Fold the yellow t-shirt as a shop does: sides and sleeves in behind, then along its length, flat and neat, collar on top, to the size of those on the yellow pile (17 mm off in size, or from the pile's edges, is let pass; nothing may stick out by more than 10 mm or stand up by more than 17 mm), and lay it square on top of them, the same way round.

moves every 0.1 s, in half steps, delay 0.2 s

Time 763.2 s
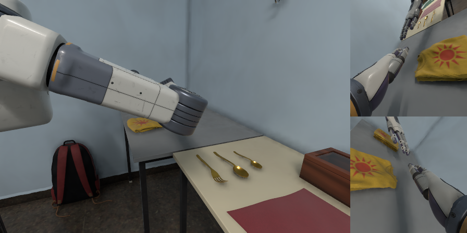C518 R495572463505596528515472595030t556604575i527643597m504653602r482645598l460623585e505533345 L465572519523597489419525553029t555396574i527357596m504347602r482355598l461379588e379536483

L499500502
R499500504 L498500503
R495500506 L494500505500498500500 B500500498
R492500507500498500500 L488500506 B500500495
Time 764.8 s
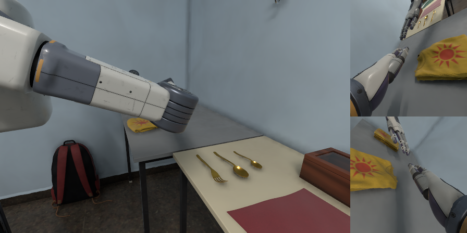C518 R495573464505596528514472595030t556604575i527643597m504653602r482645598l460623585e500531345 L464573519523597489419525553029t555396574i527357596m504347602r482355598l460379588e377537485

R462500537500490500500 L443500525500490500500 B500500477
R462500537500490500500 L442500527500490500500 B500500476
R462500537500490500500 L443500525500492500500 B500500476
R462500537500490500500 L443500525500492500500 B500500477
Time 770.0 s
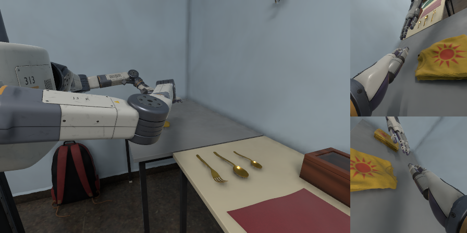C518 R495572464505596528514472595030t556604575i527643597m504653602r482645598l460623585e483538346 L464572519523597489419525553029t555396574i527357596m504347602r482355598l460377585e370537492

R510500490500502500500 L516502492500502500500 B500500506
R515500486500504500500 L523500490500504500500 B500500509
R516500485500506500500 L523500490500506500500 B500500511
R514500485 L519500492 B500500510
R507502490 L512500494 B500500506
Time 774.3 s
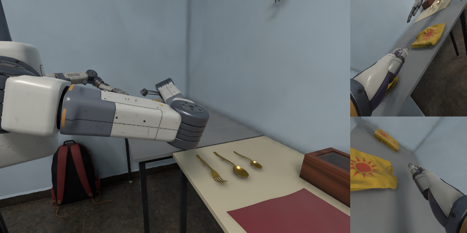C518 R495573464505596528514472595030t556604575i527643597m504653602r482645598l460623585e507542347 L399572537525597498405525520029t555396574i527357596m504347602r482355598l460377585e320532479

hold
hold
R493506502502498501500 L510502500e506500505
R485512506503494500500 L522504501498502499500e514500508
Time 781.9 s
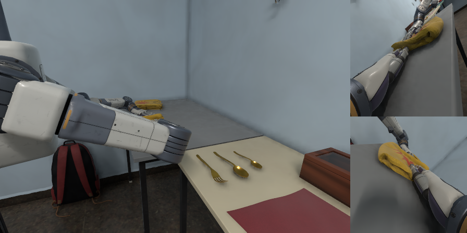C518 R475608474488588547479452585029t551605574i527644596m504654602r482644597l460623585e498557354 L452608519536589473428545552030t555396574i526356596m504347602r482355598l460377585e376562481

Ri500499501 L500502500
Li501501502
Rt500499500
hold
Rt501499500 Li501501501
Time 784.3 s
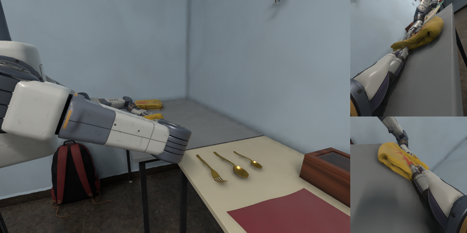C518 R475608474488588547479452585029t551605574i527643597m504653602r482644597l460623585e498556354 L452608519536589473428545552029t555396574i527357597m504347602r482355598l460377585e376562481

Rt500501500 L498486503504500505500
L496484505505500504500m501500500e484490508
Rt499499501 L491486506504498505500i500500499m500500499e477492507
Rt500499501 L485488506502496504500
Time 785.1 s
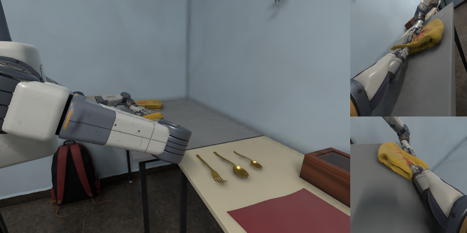C518 R475608474488588547479452585028t552605574i527643597m504653602r482644597l460623585e498557354 L448603521532592478423539551029t555396574i527357597m504347602r482355598l460377585e369561483

L466488509502486504500
Rt499499501i500499501 L470486510502488504500
L478484509
Rt500499501 L488482509500498503500
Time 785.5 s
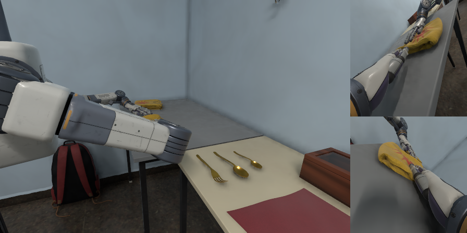C518 R475608474488588547479452585029t552605574i527644596m504653602r482644597l460623585e498557354 L441601523531594483417535544029t555396574i527356597m504347602r482355598l460377585e358561482

L495478506502502504500
Rt499500501 L496472505505502504500
Rt499500501 L499468504505502504500
L502464504504502505500
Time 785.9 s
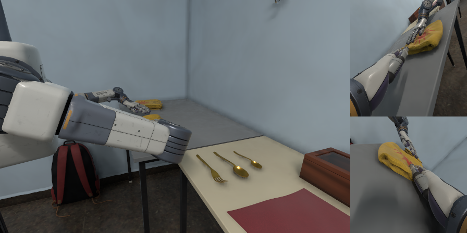C518 R475608474488588547479452585029t552605574i527643597m504653602r482644597l460623585e498557354 L438596524529595486416532544029t555396574i527356597m504347602r482355598l460377585e354558483

L506460502504504505500
L509458502504504505500
L516456499503502502500
L520456497505502504500
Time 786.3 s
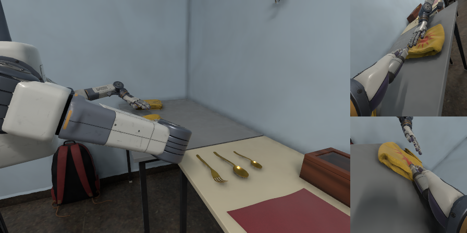C518 R475608474488588547479452585029t552605574i527643597m504653602r482644597l460623585e498557354 L439587525525596488416528547029t555396574i527356597m504347602r482355598l460377585e355554485

L524458498504502505500
L528458496504502505500
L528460493502502504500
Rm501499500 L526462495503502502500e520480510
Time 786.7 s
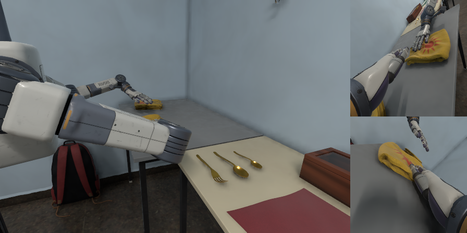C518 R475608474488588547479452585029t551605574i527643597m504653602r482644597l460623585e498557354 L444578524522597490416524549029t555396574i527356597m504347602r482355598l460377585e359551487

L526468495503502502500
L521474496
Ri500499500 L512486497
Rm499500501
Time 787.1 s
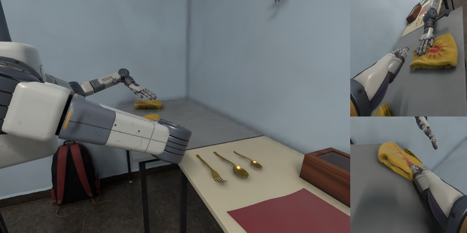C518 R475608474488588547479452585028t552605574i527643597m505653602r482644597l460623585e498557354 L449571523520598492416521550029t555396574i527356597m504347602r482355598l460377585e363548489

hold
Rm499501500
hold
hold
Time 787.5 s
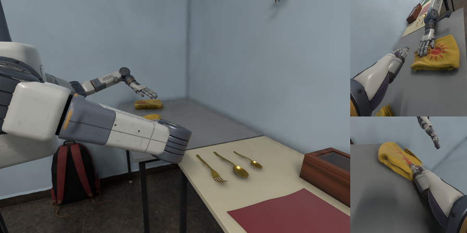C518 R475608474488587547479452585028t552605574i527643597m504654601r482644597l460623585e498557354 L450570523520598492416521550029t555396574i527356597m504347602r482355598l460377585e364547489

R502498501
R502488501m500499501
R500478503498502499500e504488501
R500472507e503490502
R497470510t502500500
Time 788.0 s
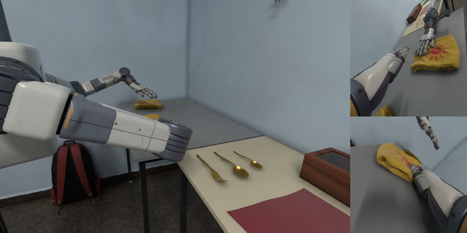C518 R475605475489588547479452585028t551605575i527643597m504653602r482644597l460623585e499555354 L450570523520598492416521550029t555396574i527356597m504347602r482355598l460377585e364547489

R496468515500502500500t504499499
R496470519
R494476521500502500500
R495480524
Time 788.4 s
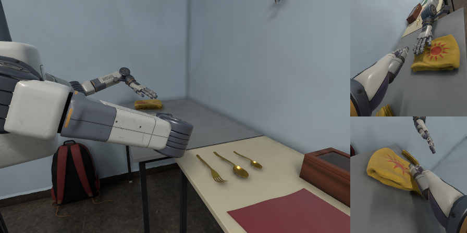C518 R474599478489588546480452586029t554604574i527643597m504653602r482644597l460623585e499553356 L450570523520598492416521550029t555396574i527356597m504347602r482355598l460377585e364547489

R493484525500502500500
R492488527500502500500
R492492527500502500500
R493496525500502500500
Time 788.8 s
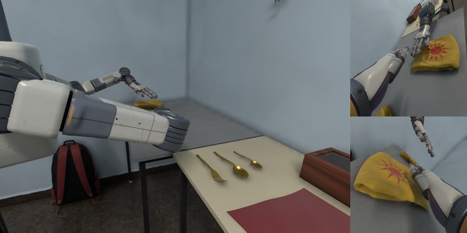C518 R473595483490588546481452586029t555604574i527643597m504653602r482644597l460623585e496551360 L450570523520598492416521550029t555396574i527356597m504347602r482355598l460377585e364547489

R496500522
R496502519500502500500
R496504515
R497506510
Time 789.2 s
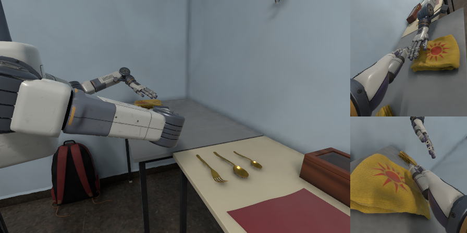C518 R472595487490588546482453586029t555604574i527643597m504653602r482644597l460623585e494551364 L449570523520598492416521550029t555396574i527356597m504347602r482355598l460377585e364547489

R497508508500502500500
R498512506
R499518504
R500522503
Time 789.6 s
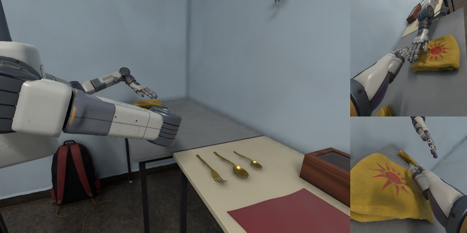C518 R471597490491588546483453586029t555604574i527643597m504653602r482644597l460623585e491551367 L449570523520598492416521550029t555396574i527356597m504347602r482355598l460377585e364547489

R500524500
R500524500
R499522502
R499518502
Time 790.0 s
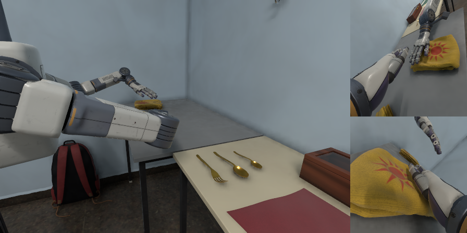C518 R471602490491588546483453587029t555604574i527643597m504653602r482644597l460623585e490554367 L450570523520598492416521550029t555396574i527356597m504347602r482355598l460377585e364547489

R500518500
R500516500
R500514500
R500510500
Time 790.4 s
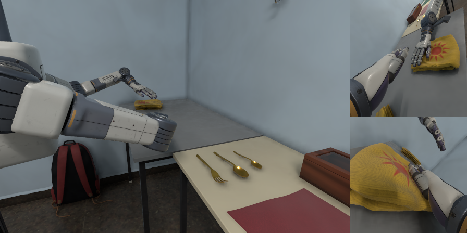C518 R471605490491588546483453587029t555604574i527643597m504653602r482644597l460623585e488556368 L449570523520598492416521550029t555396574i527356597m504347602r482355598l460377585e364547489

R500510500
R500510500
R500510500t501500500
R500508500
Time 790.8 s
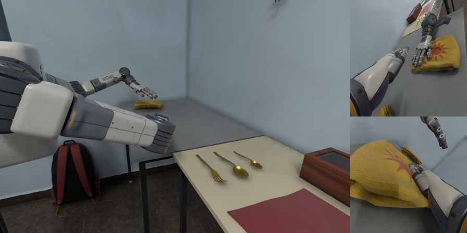C518 R471607490491588546483453586029t555604574i527643597m504653602r482644597l460623585e487557368 L449570523520598492416521550029t555396574i527356597m504347602r482355598l460377585e364547489

R500508500
hold
R500508500
hold
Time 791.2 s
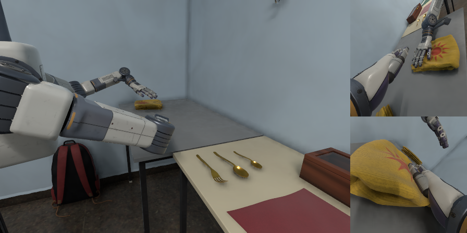C518 R471607490490588546483453587029t556604574i527643597m504653602r482644597l460623585e486558368 L449570523520598492416521550029t555396574i527356597m504347602r482355598l460377585e364547489

Rt499500500
hold
R500502500 L499506502
R501492498e510488497 L496512505
R502482497t501500501e516482495 L495518506498498499500
R505474494503498500500e519480492 L495522506
R507472488e522482487 L492524507497498498500
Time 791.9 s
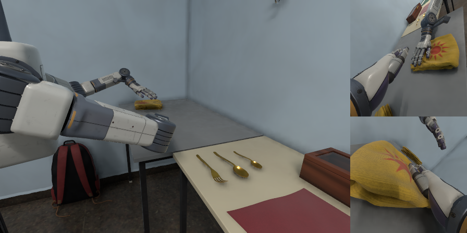C518 R471606490491588546483453587029t555604574i527643597m504653602r482644597l460623585e487557368 L449572524520598492416522550029t555396574i527356597m504347602r482355598l460377585e364548489

R508472483e523484483 L492524507498498496500
R508478479 L492528507498498496500
R513480477500498500500 L492528507498498496500
R512488474 L492532507497498498500
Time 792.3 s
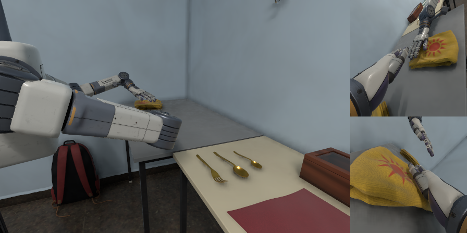C518 R472600487490588547482452586029t556604575i527643597m504653602r482644597l460623585e492553365 L448577525523597491416524548029t555396574i527356597m504347602r482355598l460377585e363550488

R512492474 L492530507495496496500
R511500476500498500500 L492532507496496495500
R510504480 L492532507498496496500
R506508482 L495534506497498498500
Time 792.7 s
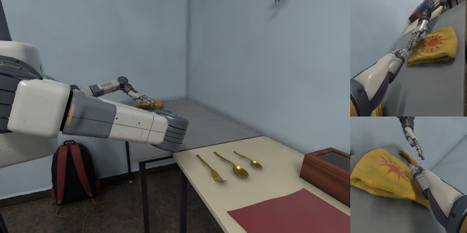C518 R476598481490588547481452586029t556604575i527643597m504653602r482644597l460623585e497552359 L446584527526596488415529545029t555396574i527356597m504347602r482355598l460377585e361553486

R505510486 L496532505495498496500
R504512491499498502500 L496534505496498495500
R502512497 L495534504498496496500
R501516498 L496532505498496496500
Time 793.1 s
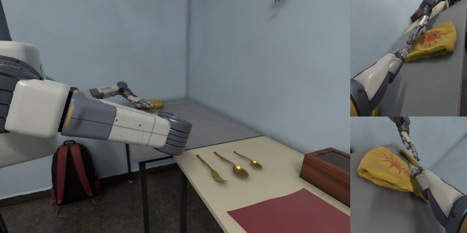C518 R477600478490588547481452586029t556604575i527643597m504653602r482644597l460623585e498552356 L445590527529595486416532543029t555396574i527356597m504347602r482355598l460377585e362555485

R500520500 L498532503498498496500
R500522500 L499530502497498498500
R500520500 L499528502497498498500
R500518500 L499526502
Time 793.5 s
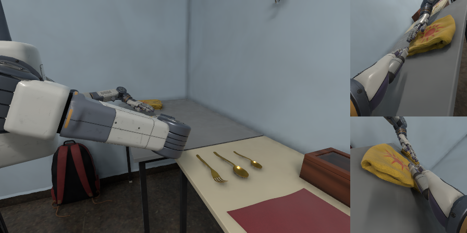C518 R477604478489588546480452586029t556604575i527643597m504653602r482644597l460623585e497555356 L444598528532594485416535540029t555396574i527356597m504347602r482355598l460377585e363559484

R500514500 L500526500
R500512500 L501524498
R500510500t500500499 L500522500
L502518501
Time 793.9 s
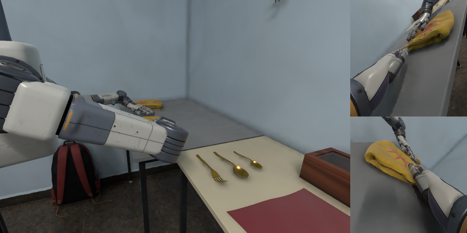C518 R477607478489588547481452586029t555604575i527643597m504653602r482644597l460623585e495558356 L444604528533593484416536540029t555396574i527356597m504347602r482355598l460377585e364560483

R500506500 L502518501
L504512498
Rt502499501 L506506495500502500500
L505502494500504500500
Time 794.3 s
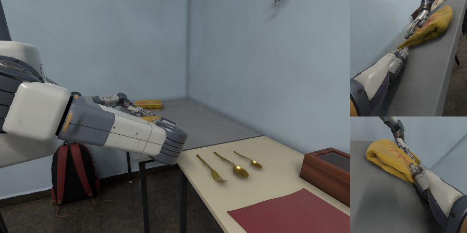C518 R477608478489588547481452586029t554605573i527643597m504653602r482644597l460623585e495559356 L445607528533593484416536540029t555396574i527356597m504347602r482355598l460377585e366561482

L506500495500504500500
L506500495500504500500
Rt501499502 L508500493500506500500
L508500493
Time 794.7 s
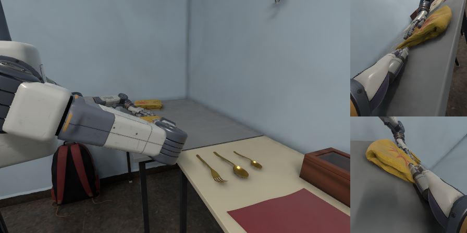C518 R477608478488588547481452586029t555604574i527643597m504653602r482644597l460623585e495559356 L446607527533593484417536542029t555396574i527356597m504347602r482355598l460377585e367561482

Rt501499502 L508500493500504500500
R500504500500500497500t501499501 L505502494500506500500
Rt502499501 L506500495
Rt502498501 L508500493498504499500
